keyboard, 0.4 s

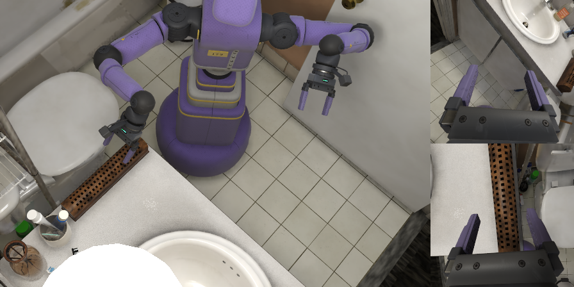R -118 1448 570, -39 79 -46, -75 1 66, 68. L 424 1338 675, -19 54 -82, -95 -30 2, 68. Camera 1589, 10 92 38, 99 -11 0

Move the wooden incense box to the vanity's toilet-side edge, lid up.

esc
